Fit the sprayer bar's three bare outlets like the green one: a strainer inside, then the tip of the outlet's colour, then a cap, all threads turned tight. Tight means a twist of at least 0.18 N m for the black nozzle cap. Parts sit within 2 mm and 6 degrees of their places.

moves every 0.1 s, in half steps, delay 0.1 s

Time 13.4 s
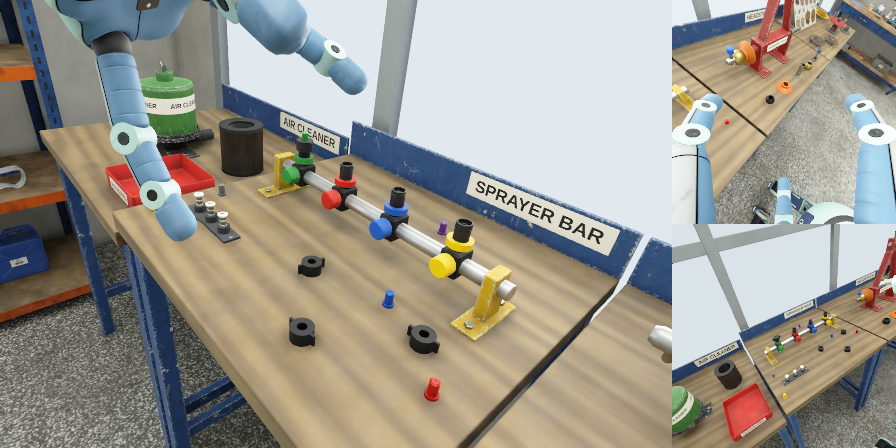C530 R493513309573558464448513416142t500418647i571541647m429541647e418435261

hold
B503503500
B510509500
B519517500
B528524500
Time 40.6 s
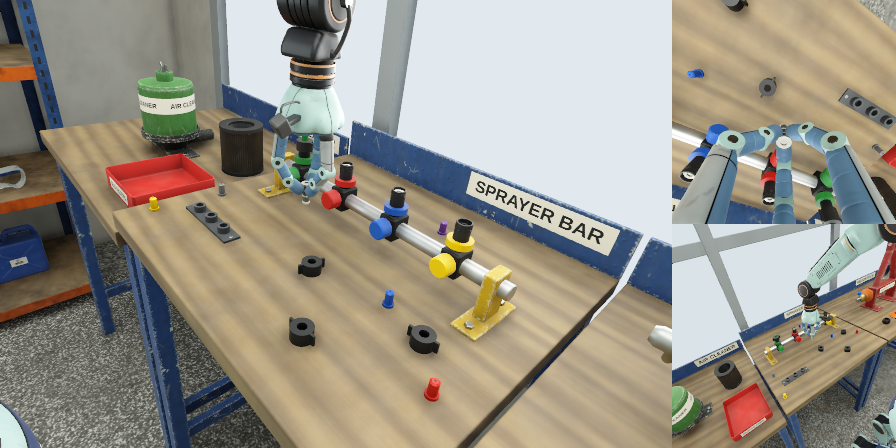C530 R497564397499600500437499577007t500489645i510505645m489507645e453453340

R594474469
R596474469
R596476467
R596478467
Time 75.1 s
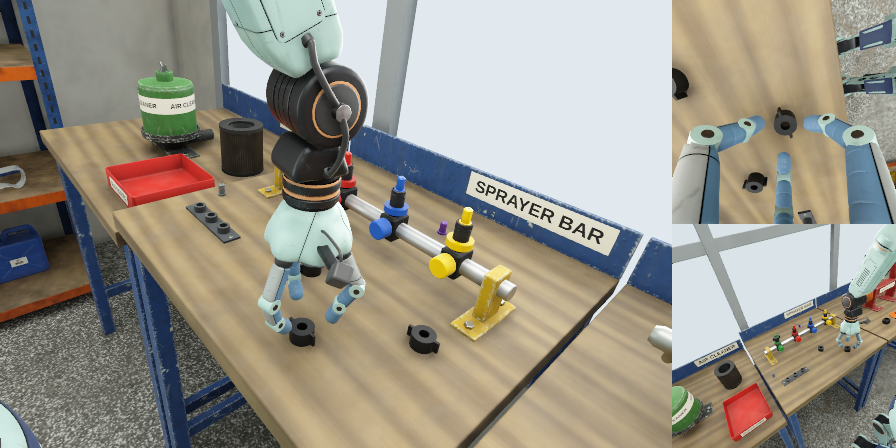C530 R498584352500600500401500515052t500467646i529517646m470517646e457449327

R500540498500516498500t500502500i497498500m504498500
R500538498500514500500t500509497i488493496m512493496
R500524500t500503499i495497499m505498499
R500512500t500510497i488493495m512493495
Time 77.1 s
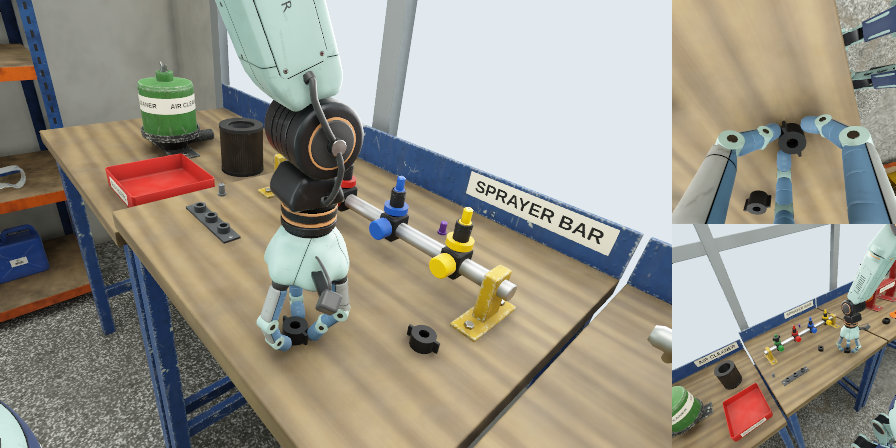C530 R498592352500600500403500523032t500488647i527515646m475515647e462453330

Rt500505500
Rt500505500
Rt500507496i490494497m511494496
Rt500502500i496498500m504497500
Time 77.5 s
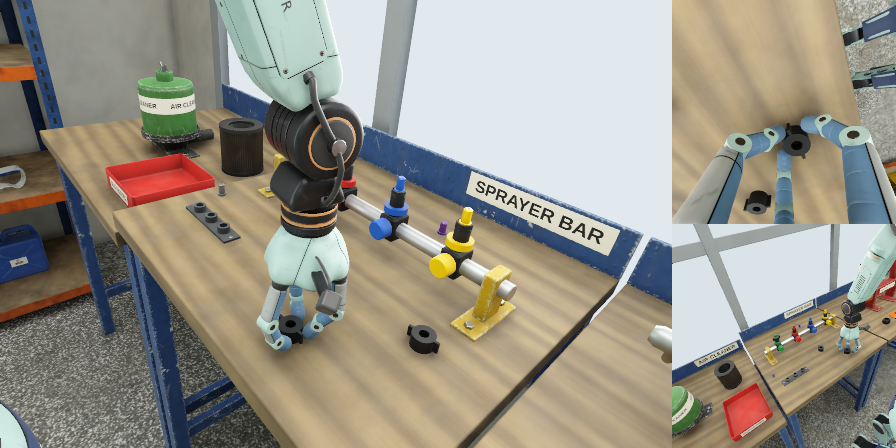C530 R498592352500600500403500523028t500494647i527515646m475515647e462453330

Ri497498501m503498501
Rt500501500i497499500m502499500
Rt500509494i487493494m513493494
Rt500516488i478488487m522488486
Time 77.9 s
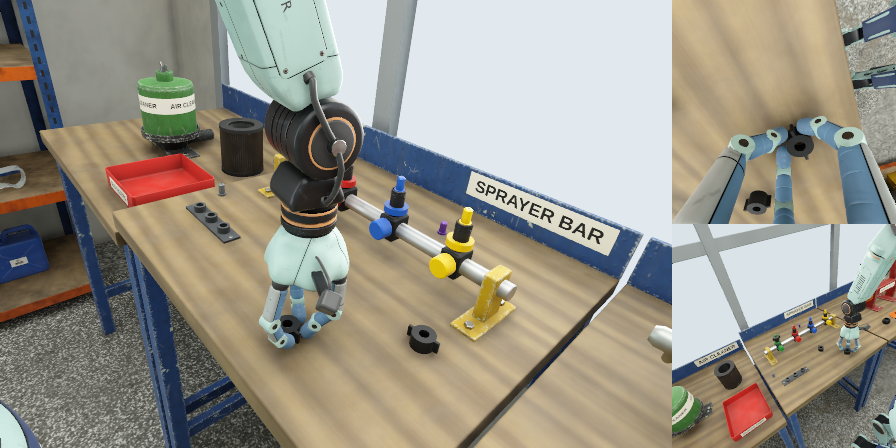C530 R498592352500600500403500523019t500496646i522512646m480511647e462453330

Rt500515489i477487486m523488486
Rt500512492i482490489m516491490
Ri483490490
hold
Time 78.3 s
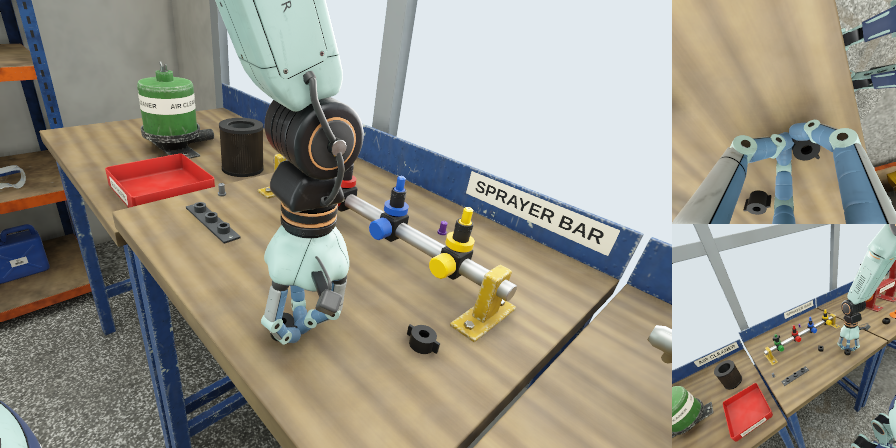C530 R498592352500600500403500523006t500504640i514508642m490506641e462453330

Rt500511493
Ri482491490
hold
hold
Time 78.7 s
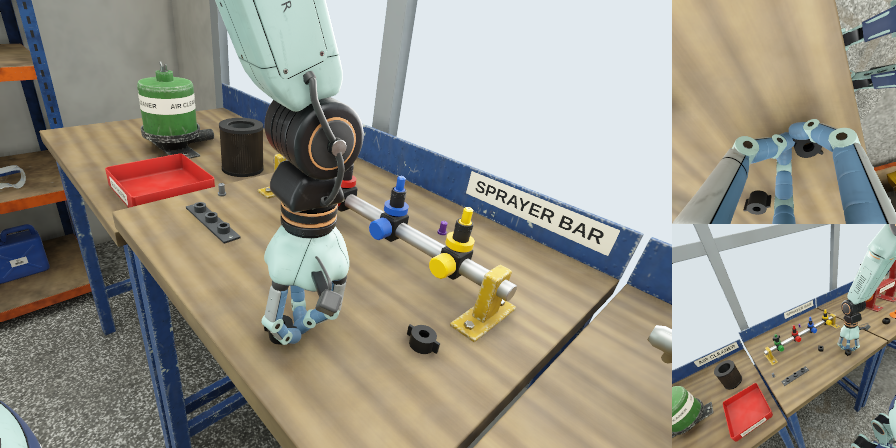C530 R498592352500600500403500523006t500505641i514507643m490506642e462453330

Rt500499498i489495494m508495495
Rt500479504i504503501m493504502
Rt500469505i514510504m483510505
Rt500465505i516511504m483512505
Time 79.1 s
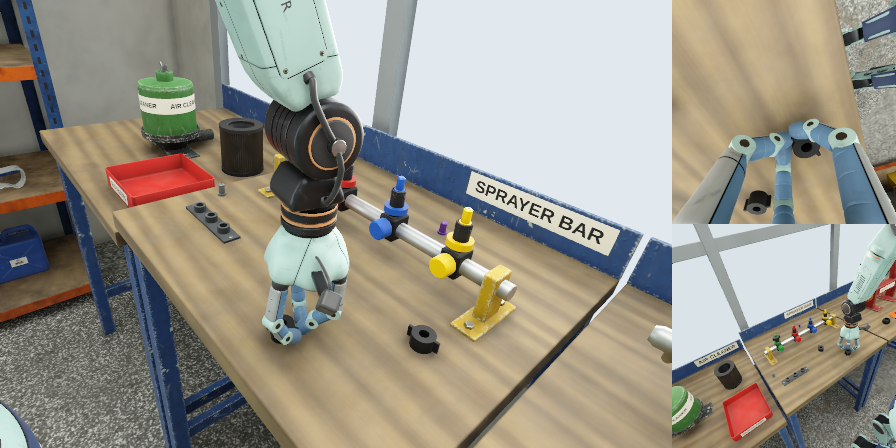C530 R498592352500600500403500523004t500500642i515506643m488505642e462453330

Ri512508503m487508503
Rt500490500
Rt500498500i501501500
hold
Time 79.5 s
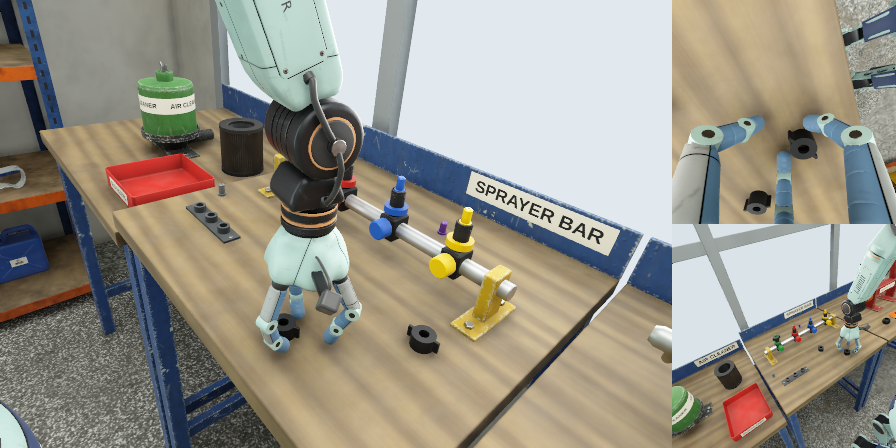C530 R498592352500600500403500523052t500466647i529517647m471516647e462453330

hold
R500496500
R500482500
R500466500
R500466500
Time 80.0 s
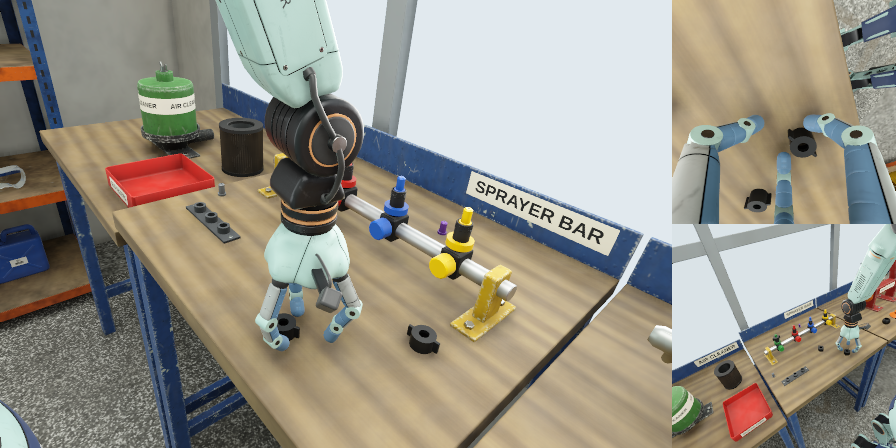C530 R498590352500600500403500523052t500466647i529517647m471517647e461452329

R500478500
R500488500
R500492500
hold
